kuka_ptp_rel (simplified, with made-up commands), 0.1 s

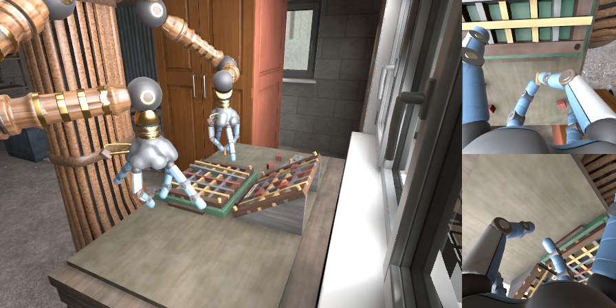R joints 90 60 -114 131 52 -94 -37, 431 -342 134, -1 0 -100, 12 99 0, 30, tips 0 -24 179, 146 0 157, 0 25 179, -146 0 158. L joints 57 59 -115 127 51 -91 113, 449 145 107, 1 1 -100, -80 -60 -1, 5, tips 0 12 178, 116 0 177, 1 -12 178, -122 0 175. Torso joints 458. Base. Camera 845 -893 531, -31 87 -38, 94 33 -1

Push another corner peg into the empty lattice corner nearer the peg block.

R: GRIP(30.1)
L: PTP_REL {A1 -0.38, A2 -0.74, A3 -1.79, A4 1.83, A5 -1.75, A6 -0.69, A7 2.25}
L: GRIP(0.0)
